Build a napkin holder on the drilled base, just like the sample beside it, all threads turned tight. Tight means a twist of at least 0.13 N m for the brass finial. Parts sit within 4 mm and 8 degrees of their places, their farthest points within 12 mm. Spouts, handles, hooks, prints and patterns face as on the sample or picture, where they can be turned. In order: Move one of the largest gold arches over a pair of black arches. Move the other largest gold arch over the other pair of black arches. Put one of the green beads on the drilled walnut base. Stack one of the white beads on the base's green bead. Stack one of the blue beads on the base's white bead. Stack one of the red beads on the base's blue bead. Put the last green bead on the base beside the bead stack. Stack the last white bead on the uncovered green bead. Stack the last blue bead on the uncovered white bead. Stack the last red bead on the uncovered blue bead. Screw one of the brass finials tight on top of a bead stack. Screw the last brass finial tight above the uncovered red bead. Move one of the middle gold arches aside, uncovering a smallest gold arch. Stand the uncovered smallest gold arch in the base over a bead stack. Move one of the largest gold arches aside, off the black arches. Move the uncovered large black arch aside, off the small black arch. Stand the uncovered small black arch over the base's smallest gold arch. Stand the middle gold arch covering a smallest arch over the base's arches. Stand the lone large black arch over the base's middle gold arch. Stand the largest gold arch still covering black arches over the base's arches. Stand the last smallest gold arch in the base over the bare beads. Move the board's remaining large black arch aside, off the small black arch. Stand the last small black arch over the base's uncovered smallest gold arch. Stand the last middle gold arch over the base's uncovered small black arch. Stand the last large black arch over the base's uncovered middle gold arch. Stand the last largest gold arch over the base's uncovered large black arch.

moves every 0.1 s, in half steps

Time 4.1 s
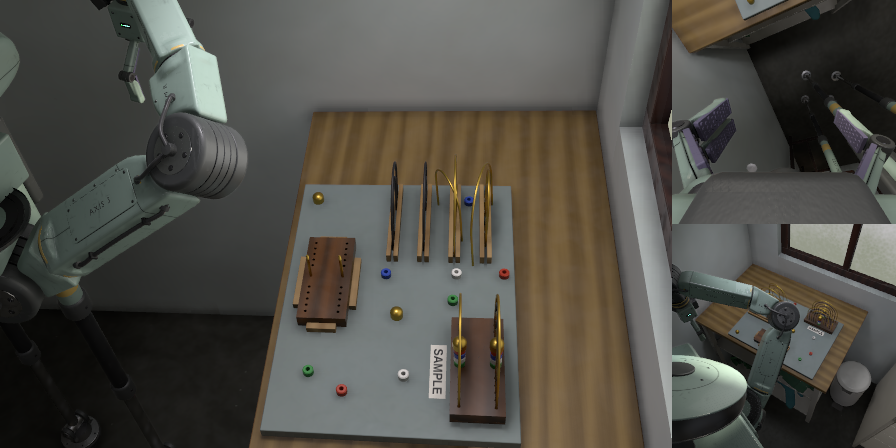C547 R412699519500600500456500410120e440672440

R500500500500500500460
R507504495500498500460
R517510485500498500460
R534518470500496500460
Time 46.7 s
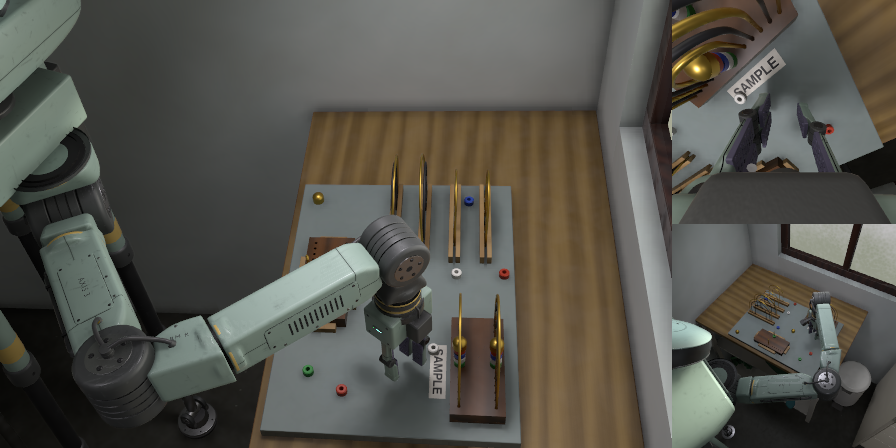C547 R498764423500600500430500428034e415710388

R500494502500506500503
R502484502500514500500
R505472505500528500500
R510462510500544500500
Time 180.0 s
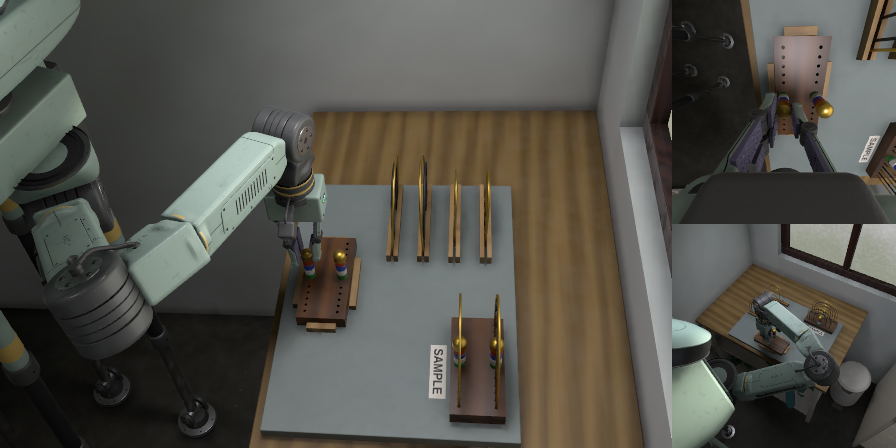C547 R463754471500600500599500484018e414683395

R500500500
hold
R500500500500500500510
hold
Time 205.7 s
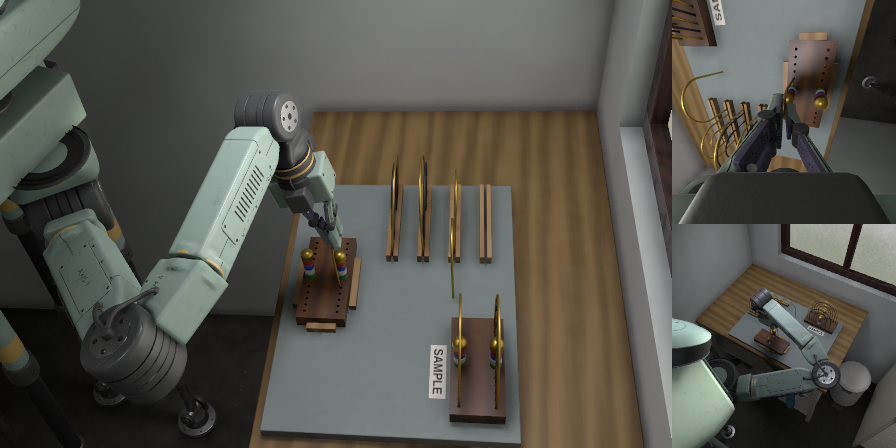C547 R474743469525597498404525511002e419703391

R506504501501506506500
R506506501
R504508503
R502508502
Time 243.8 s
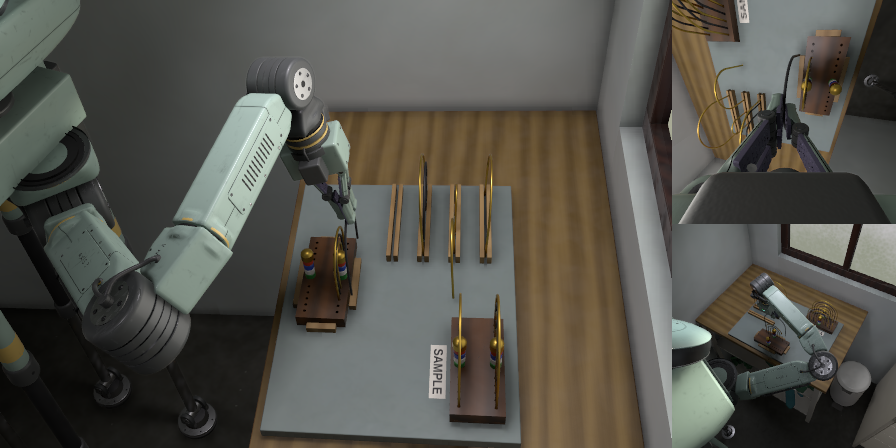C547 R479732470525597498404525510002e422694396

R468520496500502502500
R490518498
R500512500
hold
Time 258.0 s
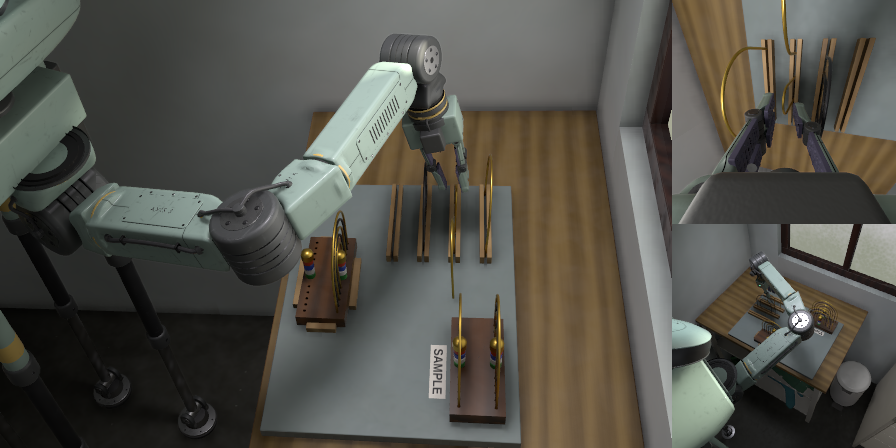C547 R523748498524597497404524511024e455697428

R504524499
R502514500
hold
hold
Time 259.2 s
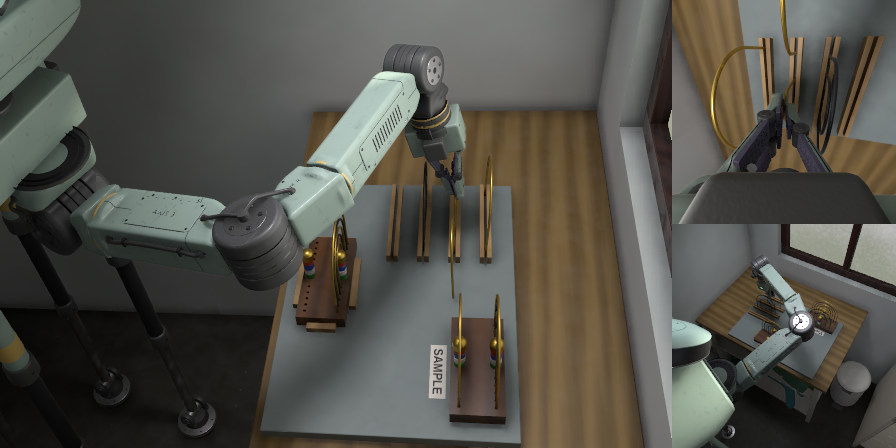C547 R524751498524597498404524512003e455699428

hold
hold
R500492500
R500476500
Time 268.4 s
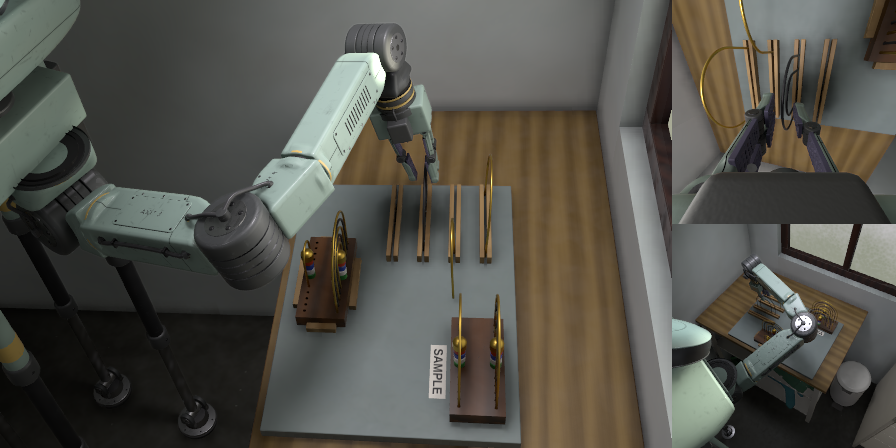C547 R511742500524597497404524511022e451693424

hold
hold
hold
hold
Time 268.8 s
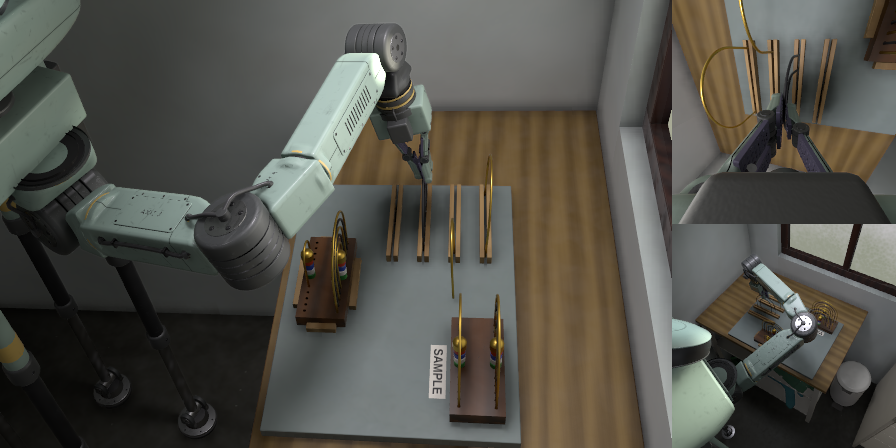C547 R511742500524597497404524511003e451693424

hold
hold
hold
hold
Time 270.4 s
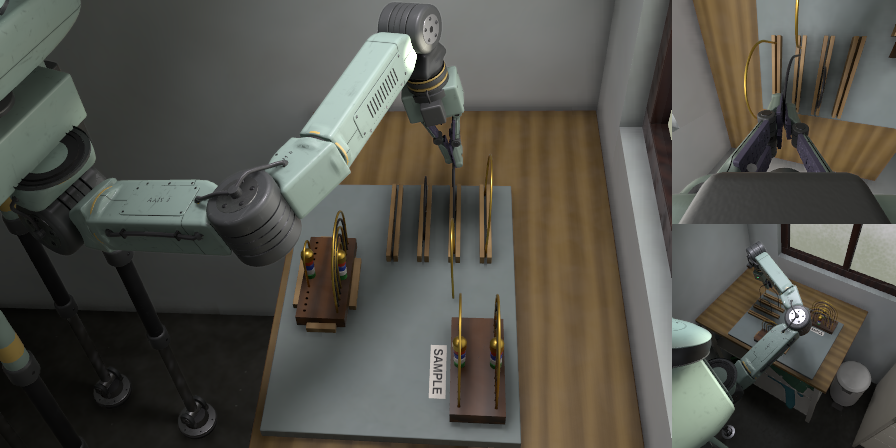C547 R524735500524597497403524509002e455692431

hold
R500500500502500500500
hold
hold
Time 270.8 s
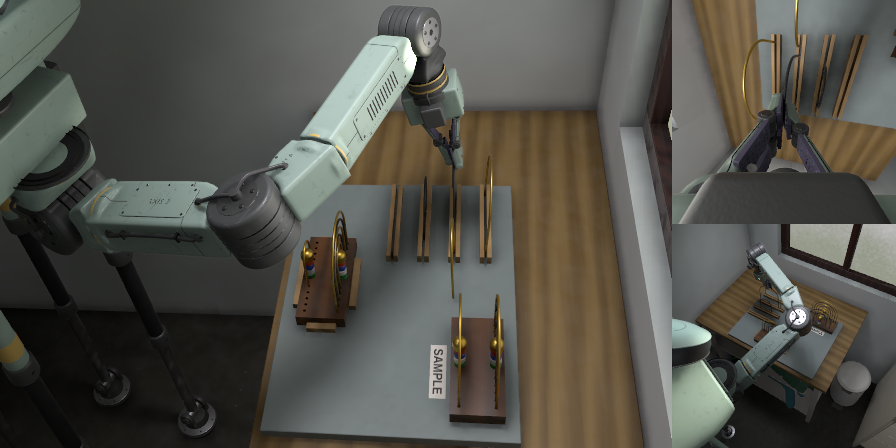C547 R524736500524597498403524509002e455692431

R500502502500504500500
R501504504498506500500
R503504505
R503504505
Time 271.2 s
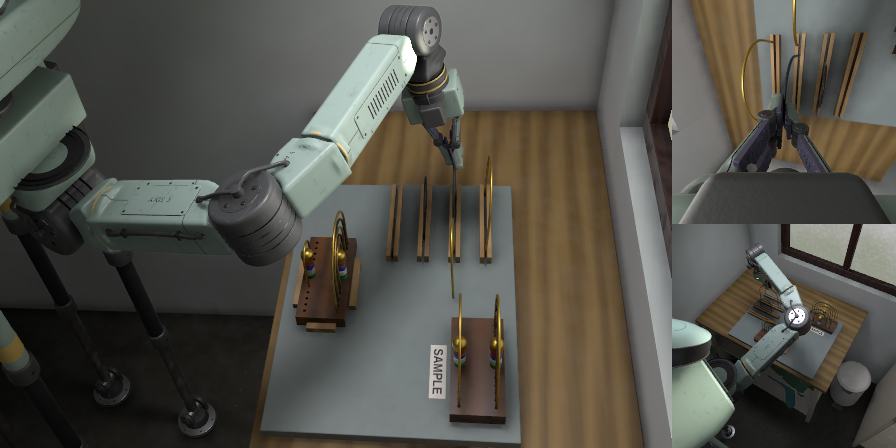C547 R524737501524597497404524511002e455692432

R502506502
R500506500
R500508500
R500508500
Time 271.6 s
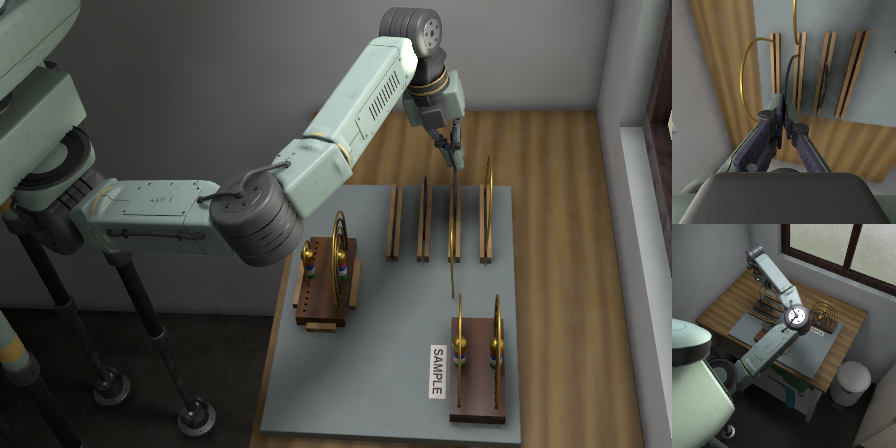C547 R524738501524597497404525511002e456693432

R500506500
hold
hold
hold
R500504500
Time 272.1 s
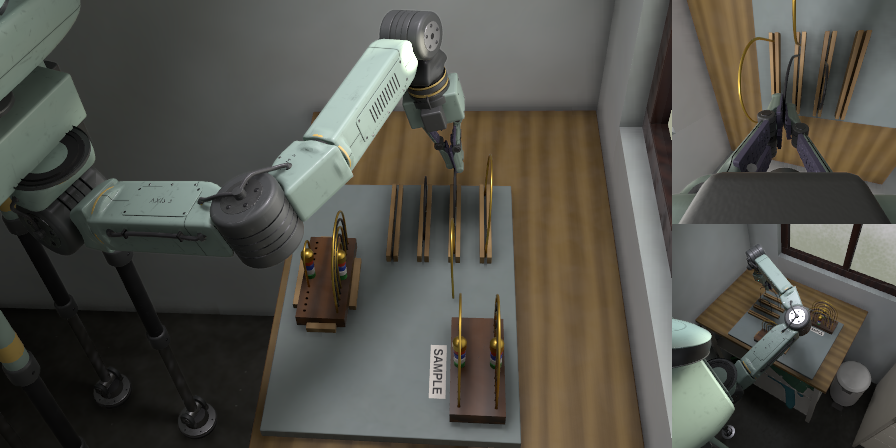C547 R524739501524597497404524511002e456693432

R500510500
R500514500
R500514500500500500518
hold
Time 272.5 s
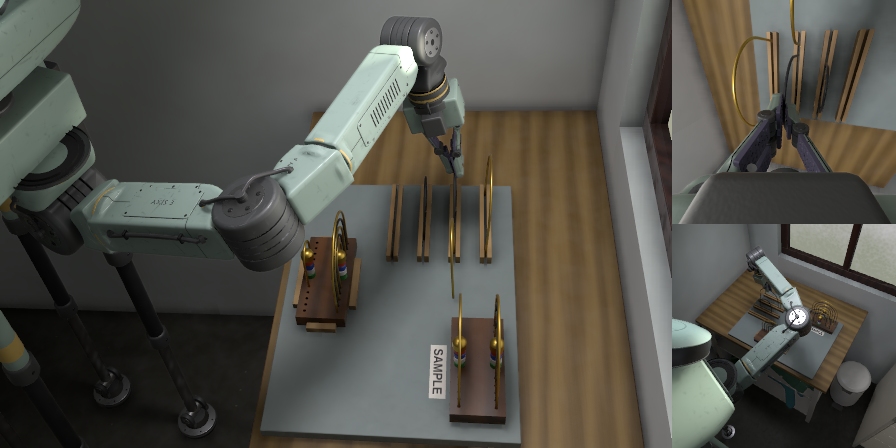C547 R524742501524597497404524511006e456694431

hold
hold
hold
hold
R500498500
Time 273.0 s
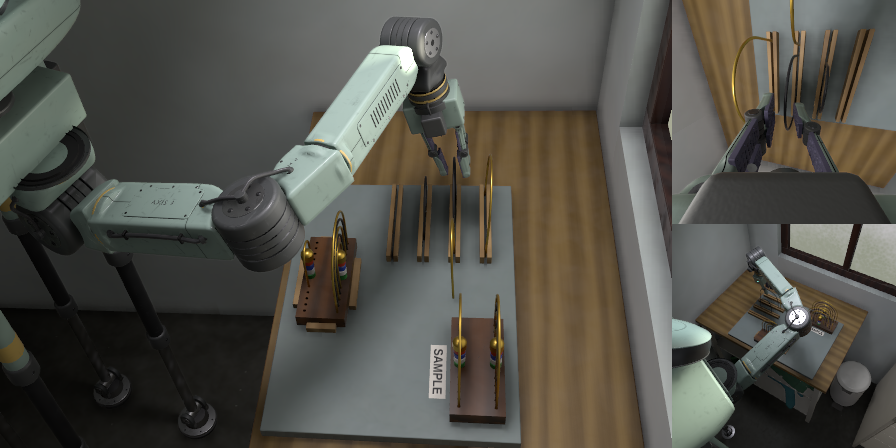C547 R524742501524597497404524511024e456694431

R498486500
R492472500
R476460499
R462462499
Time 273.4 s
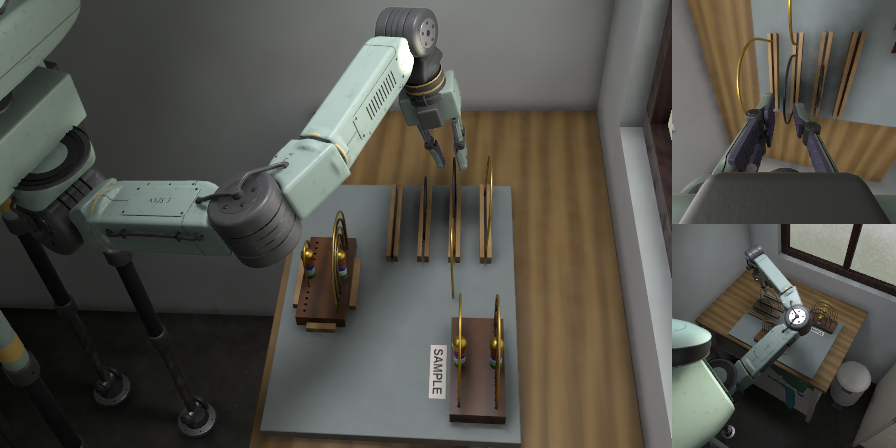C547 R522736501524597497404525511024e455691431

R450478497
R447504492
R457528492502500500500
R471542494e495528475
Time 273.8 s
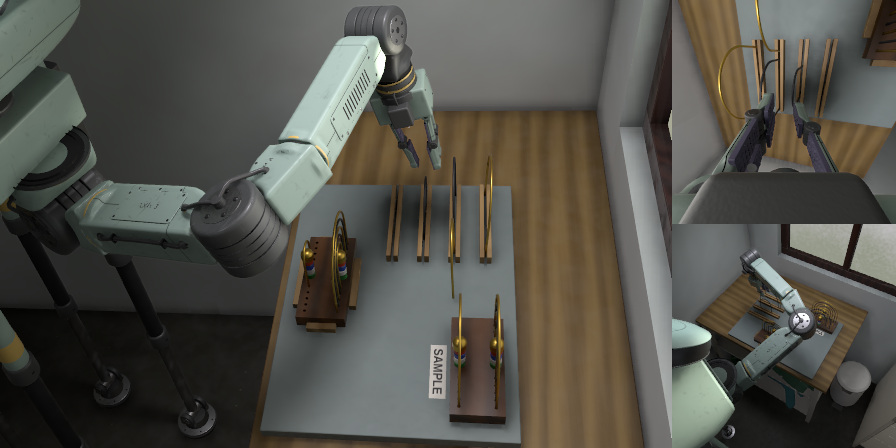C547 R512735500525597497404525511024e451690425

R488538498e502522490
R500526498e502510498
Re502506500
hold
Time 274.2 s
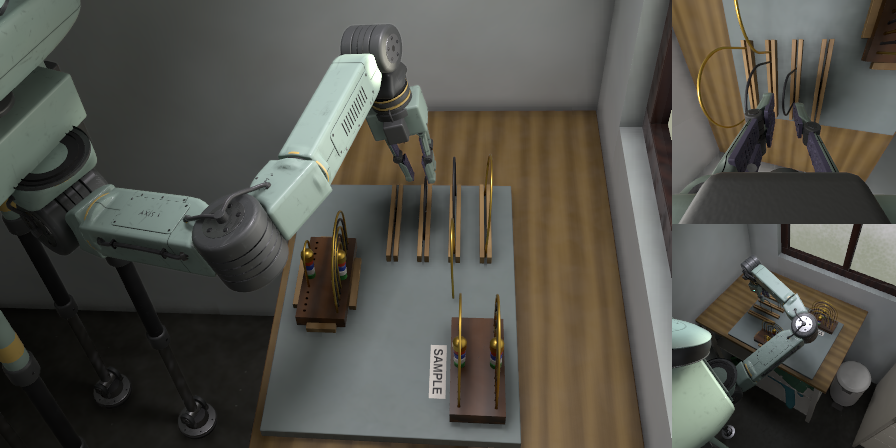C547 R510742500525597497404525511024e451694423

R500500500
hold
R500502500
R504512501
R506522499
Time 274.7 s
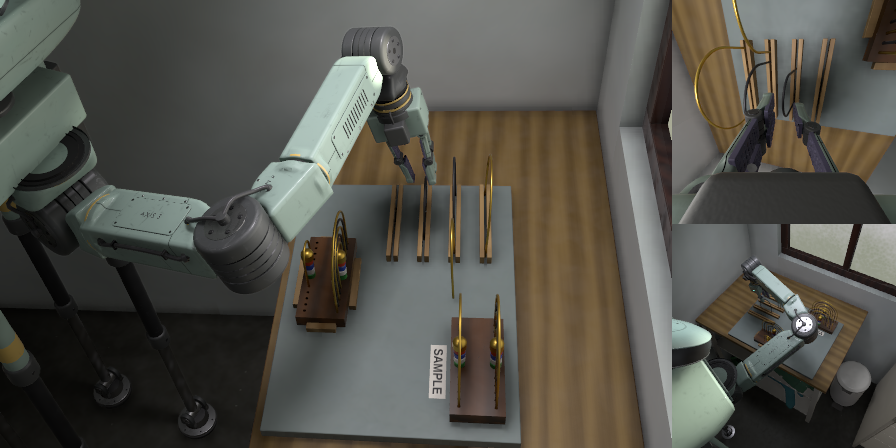C547 R510744500524597497404525511024e451694423

R506528499
R504524499
R502514500
hold
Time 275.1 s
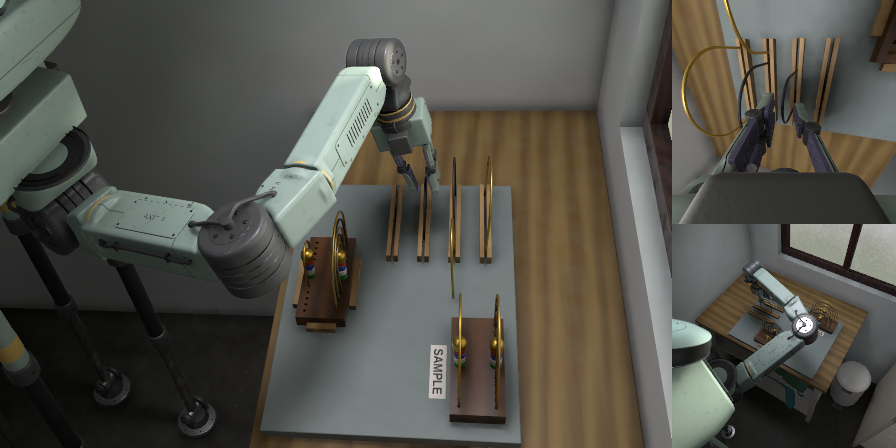C547 R511748500524597497404525511024e452697423

hold
R500500500500500502476
hold
hold
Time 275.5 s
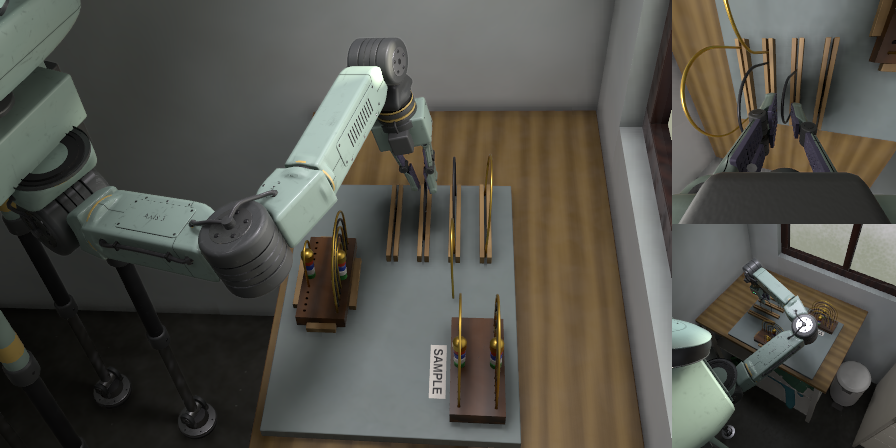C547 R511748500524597497404524511017e452697423

hold
hold
hold
hold
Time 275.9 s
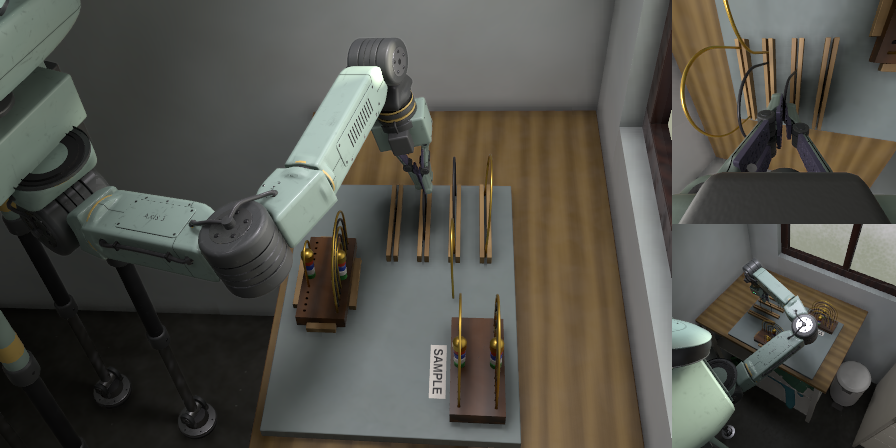C547 R511748500524597497404524511003e452697423

hold
hold
hold
R500496500
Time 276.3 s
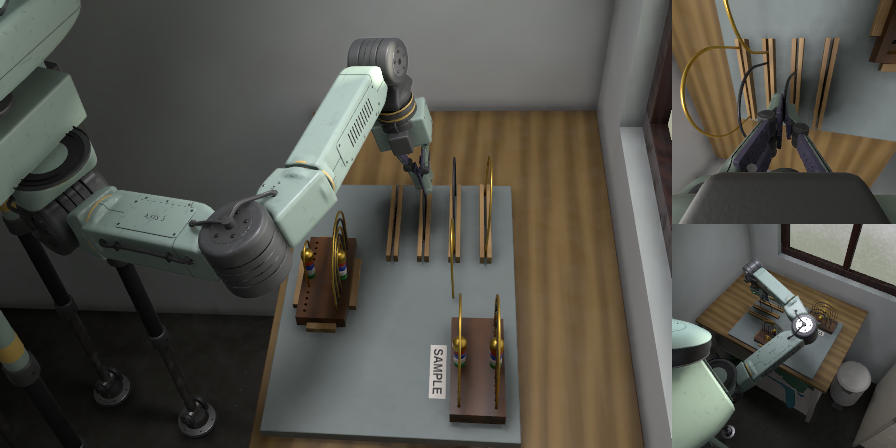C547 R511748500524597497404524511002e452697423

R500484500
R496468499
R471456503
R444452506
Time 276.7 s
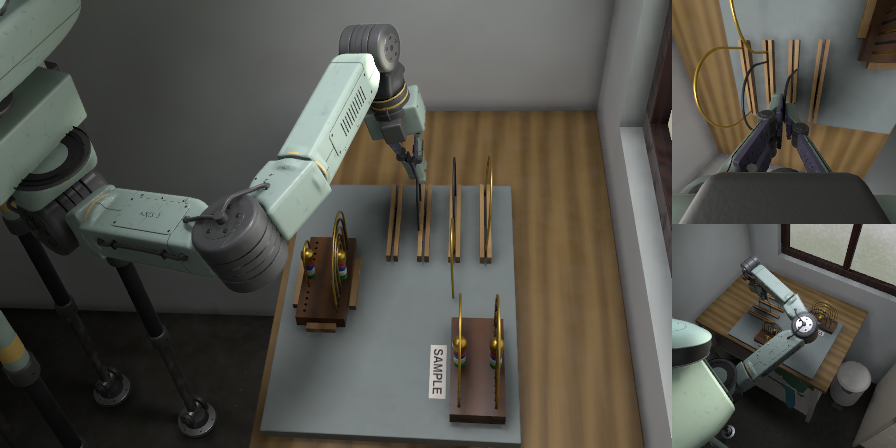C547 R507740500524597498404524511002e451693423

R420454505
R406456504
R398462501
R399468495
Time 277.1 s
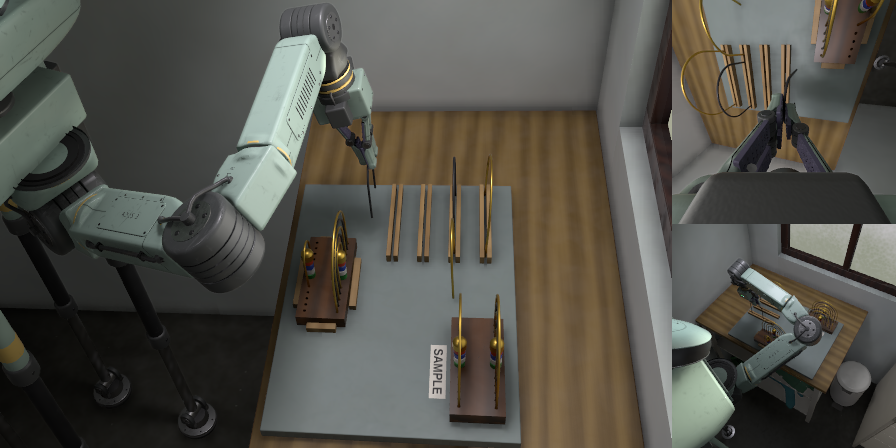C547 R487731500525597497404525511002e444687418

R399474485
R401480475e462492462
R407492456e454506451
R416502439e443518438
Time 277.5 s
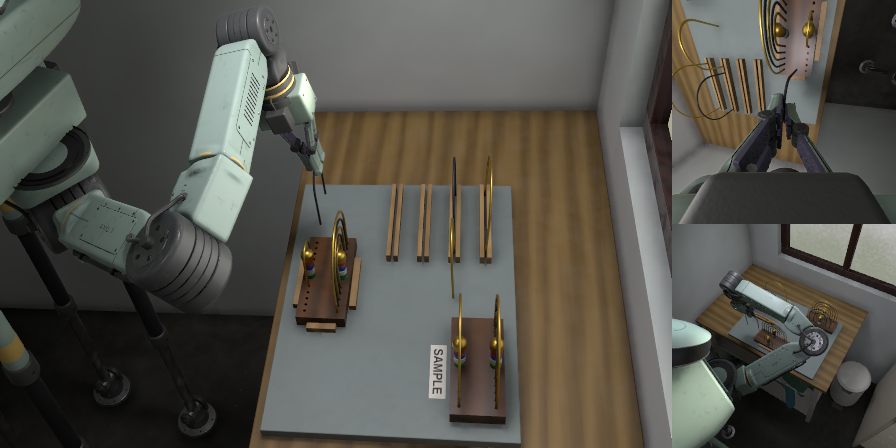C547 R466728493525597497404525511002e435685409

R429514425e434532430
R446522418e430544430
R473530426e430540440
R499534439e429516454
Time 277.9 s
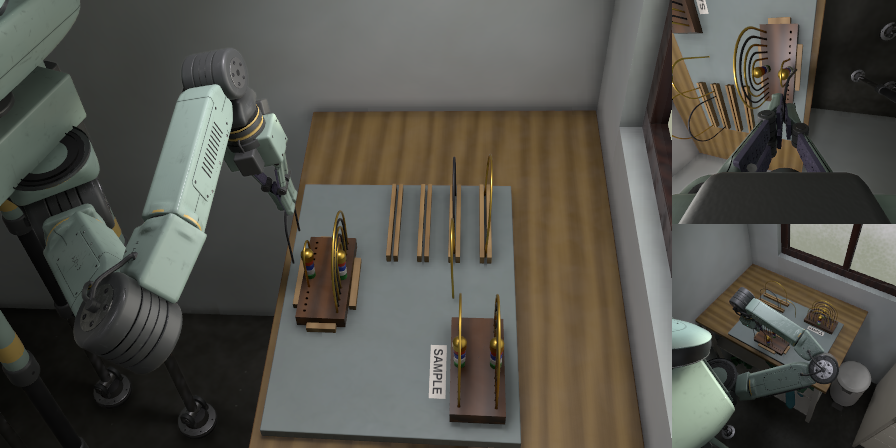C547 R457732479524597498404524511002e420692395

R525534456e456508475
R540532473
R531530488
R513524496
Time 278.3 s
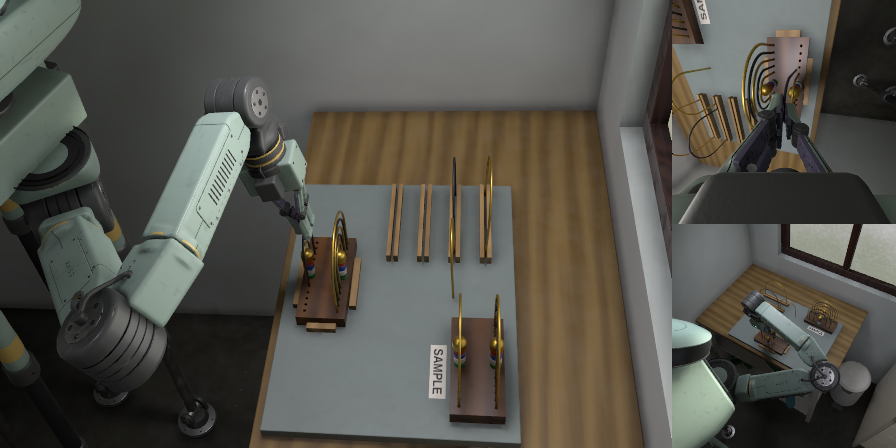C547 R463739472523597497403523511002e415695391

hold
R500502500
R500500500
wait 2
R496500499500502500500
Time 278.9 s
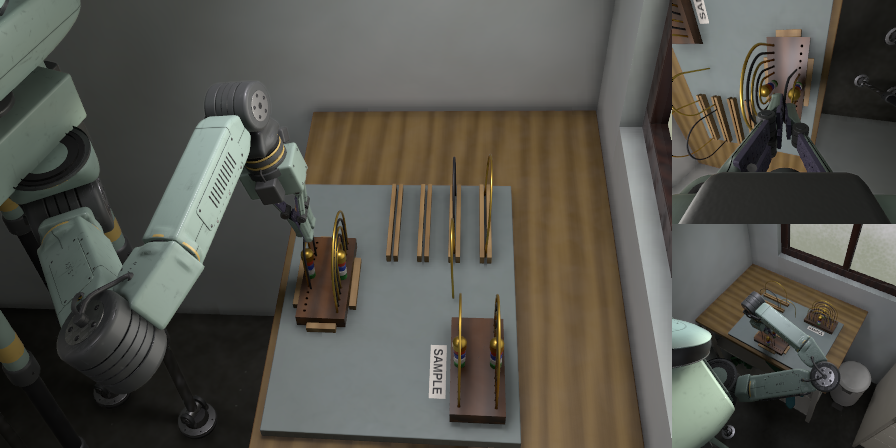C547 R463741472524597497404524511002e415696391

R494502499500506500500
R494504499
R494506497
R496506497
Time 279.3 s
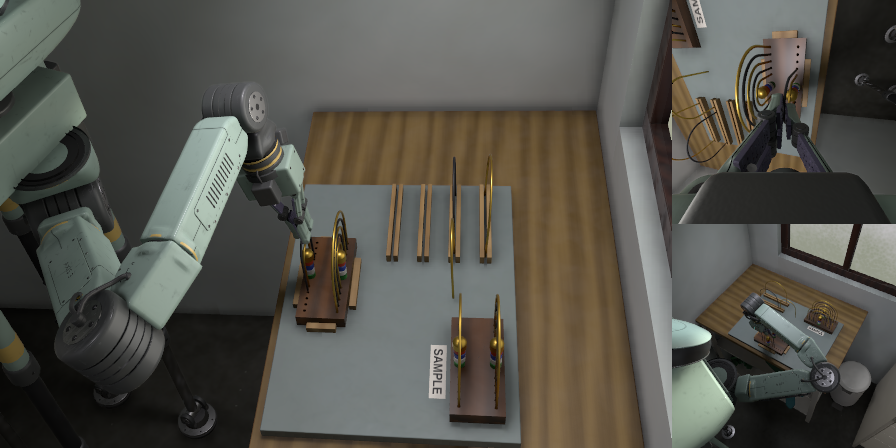C547 R462742472524597497404524514002e414696391

R500506500
R500508500
R500508500
hold
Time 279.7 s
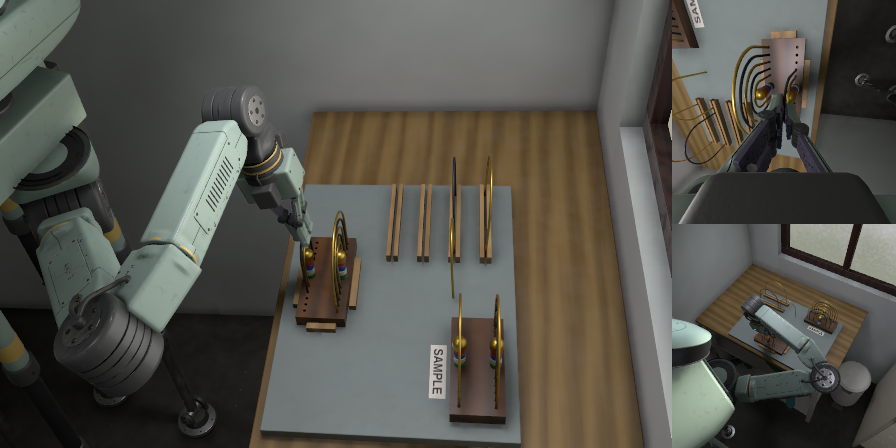C547 R462743472524597497404524514002e414696390

hold
R500508500
R500512500
hold
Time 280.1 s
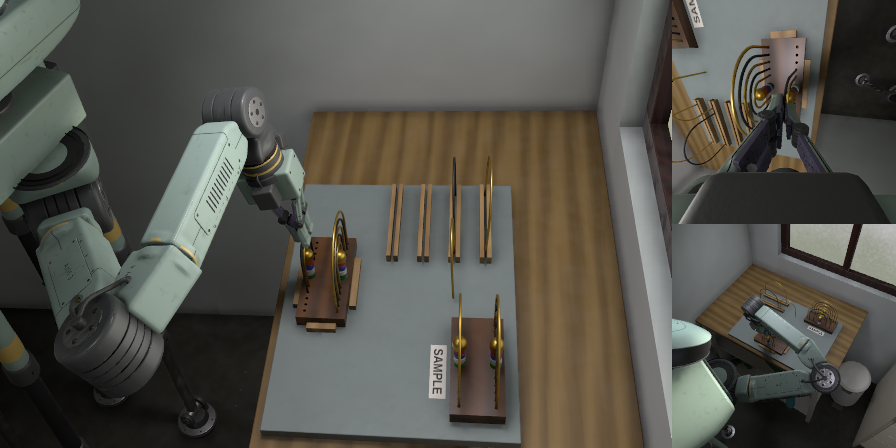C547 R462744472524597497404524514002e414697390

R500508500
hold
hold
R500512500
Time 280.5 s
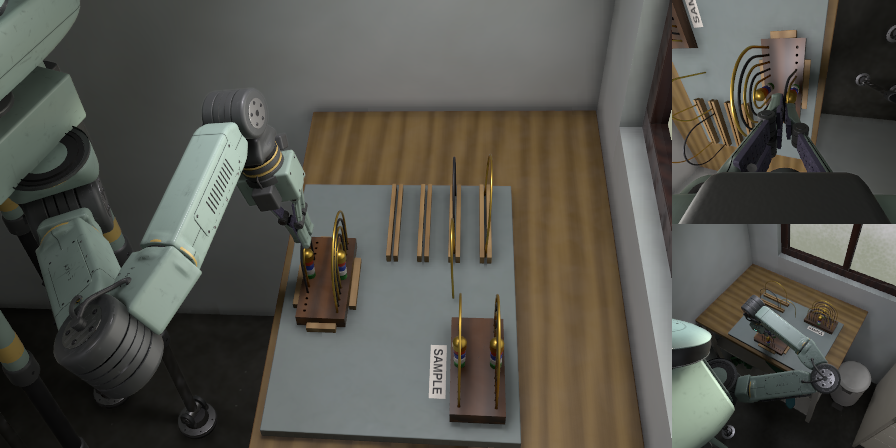C547 R462744471524597497404524514002e414697390

R500518500
R498522500
R498526500
R500526500
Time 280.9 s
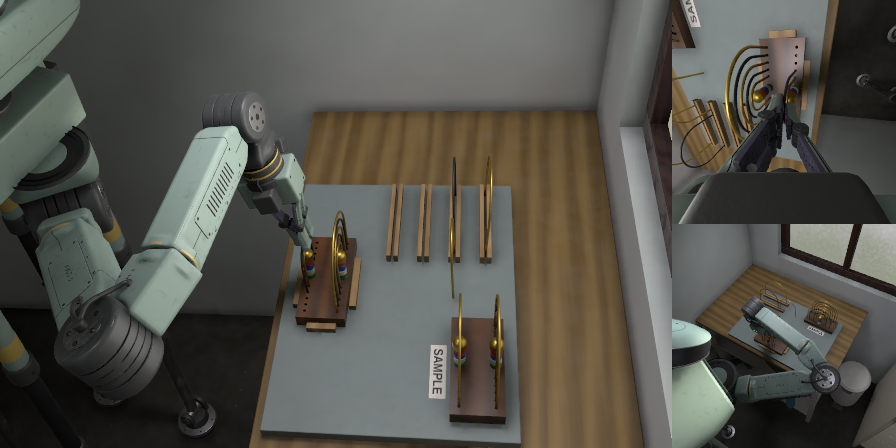C547 R462745472524597497404525514002e414698390

R500526500
hold
hold
hold
R500510500
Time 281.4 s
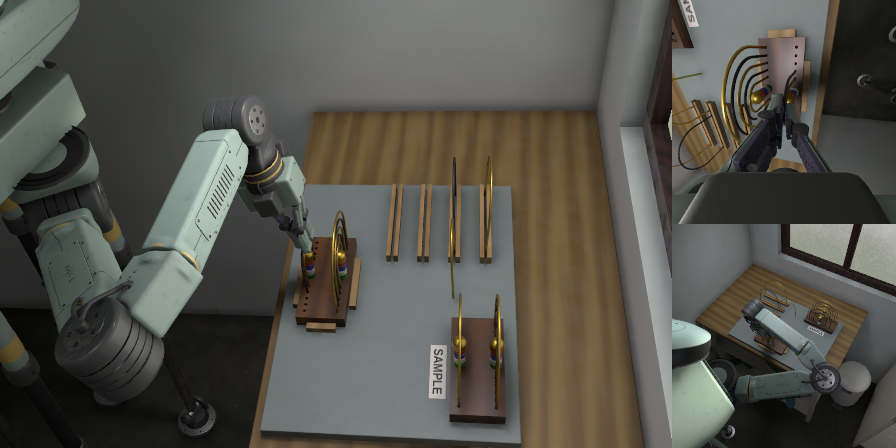C547 R462747472525597497404525514002e414698390

R500502500500500502510
R500502500500500502508
R500500500
hold
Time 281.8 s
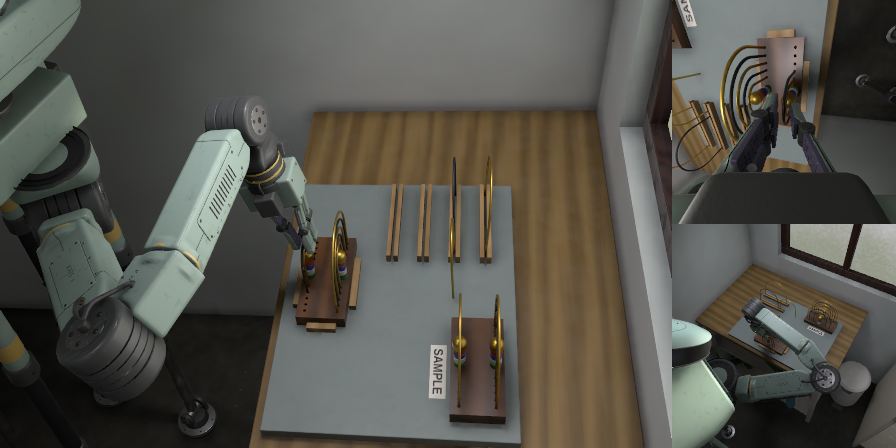C547 R462747472524597497404524514014e414698390

R500496500
R496486501
R494472501500500500510
R500454502
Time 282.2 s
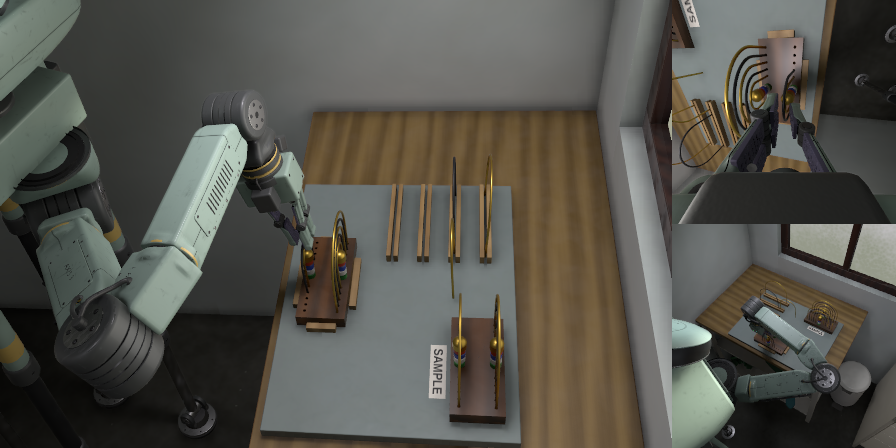C547 R461745472524597497404524514014e414696390

R511442506
R539442511
R565450512
R584462510500498500500
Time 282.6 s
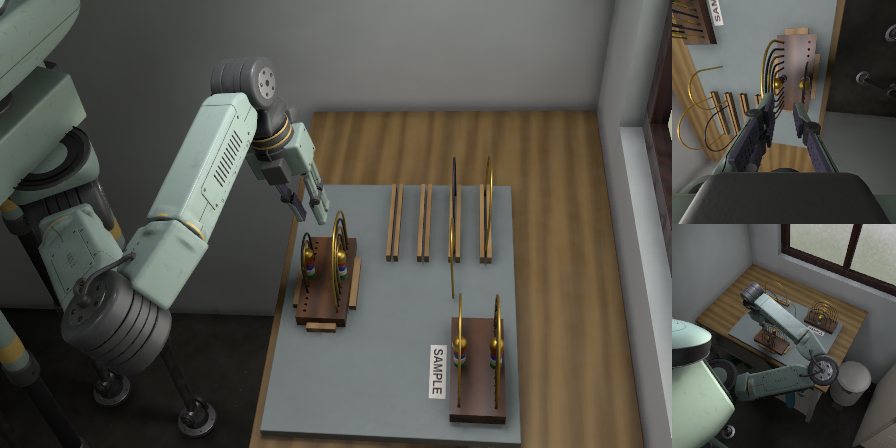C547 R469732474523597497404523514024e419690395

R593472505
R598484498
R601494495
R602504491500498498500
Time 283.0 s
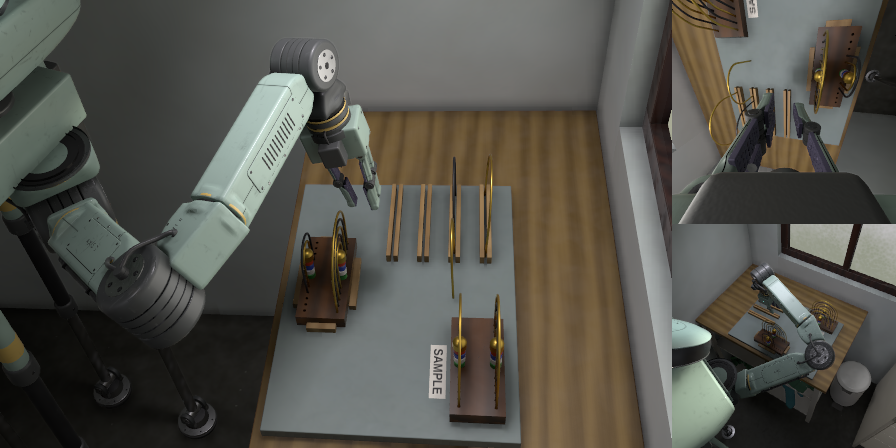C547 R487727474523597497404523513024e428689402

R600516489
R594528489
R589536491e540528524
R577538492499498496500
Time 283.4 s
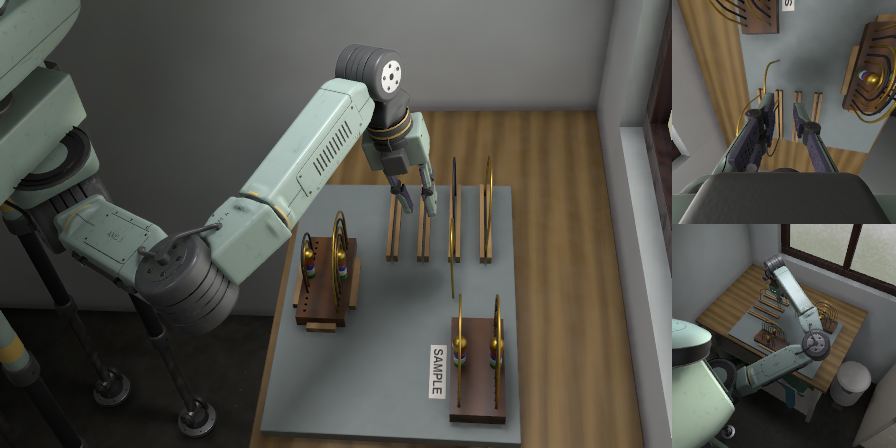C547 R508731472523597497403523512024e438692408

R560536493
R534528494
R515522499
hold
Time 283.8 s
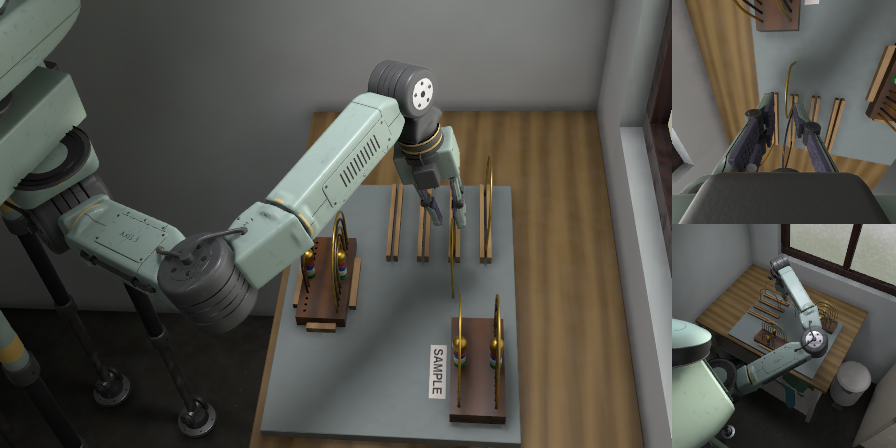C547 R519739471524597497404524511024e441696410

R500504500
R500500500500500500500
hold
R500502500
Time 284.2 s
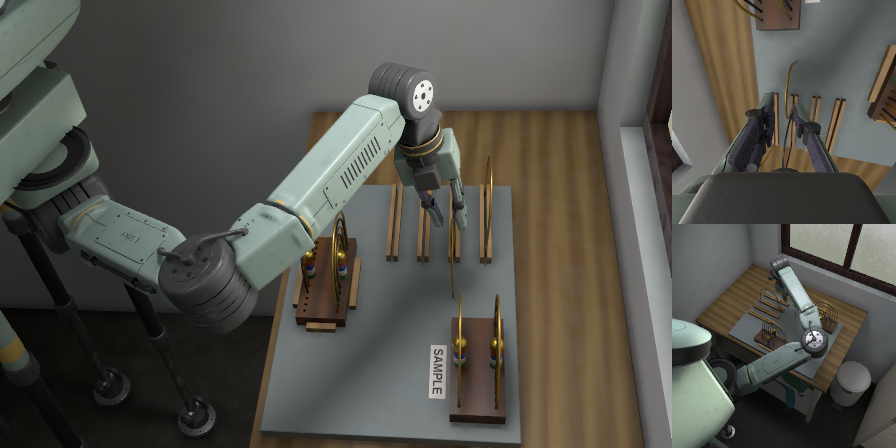C547 R519739471524597497404524511024e441696410

R502512498
R506524499
R508528500
R508524500
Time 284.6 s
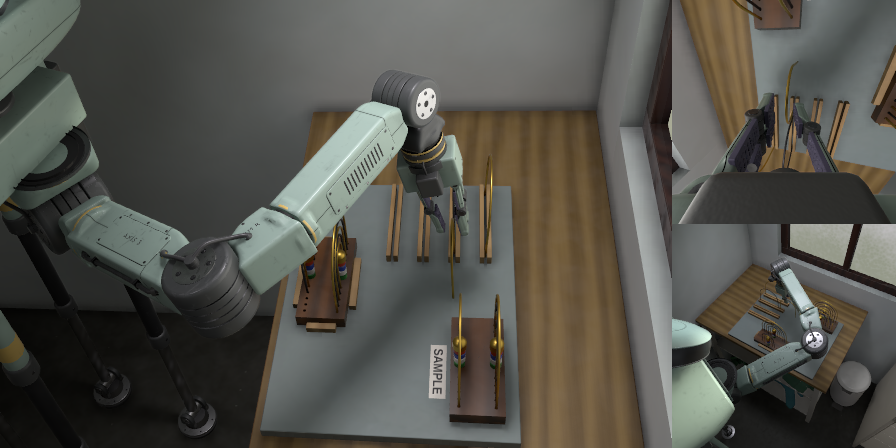C547 R520743471524597497404524511024e442698410

R504514499
hold
hold
R500500500500500500476
hold
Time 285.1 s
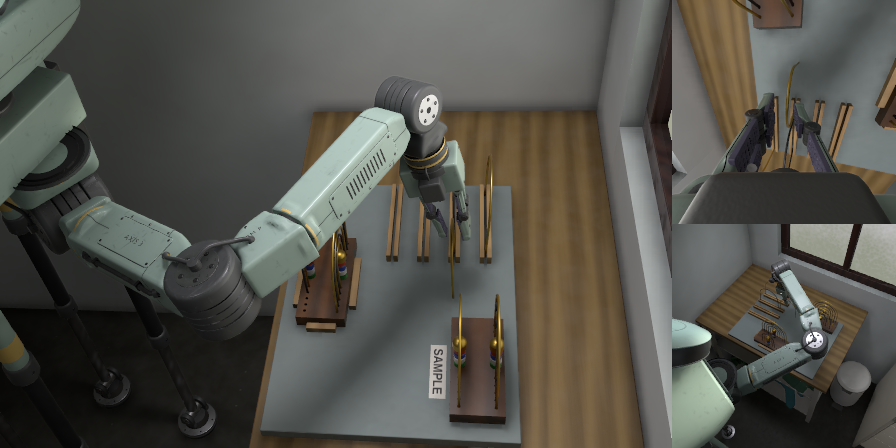C547 R521745471524597497404524511024e442699410

hold
hold
hold
hold
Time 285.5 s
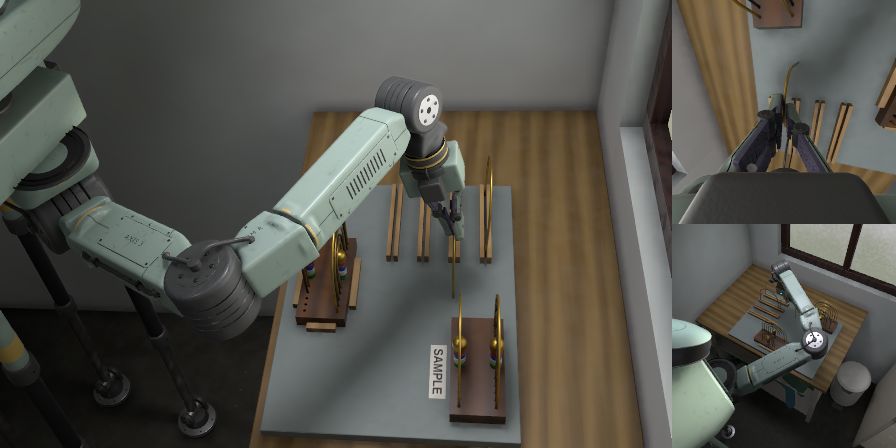C547 R521745471524597497404524511003e442699410

hold
hold
hold
hold
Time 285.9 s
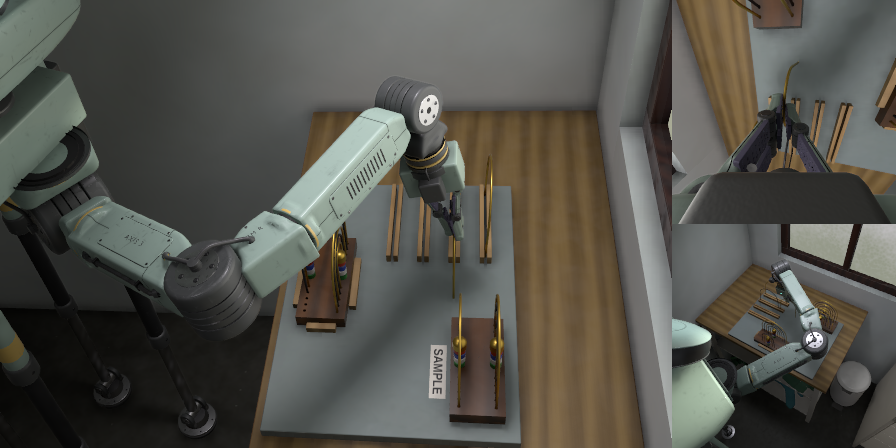C547 R521745471524597497404524511002e442699410

R500496500
R500484500
R498468500
R484450499
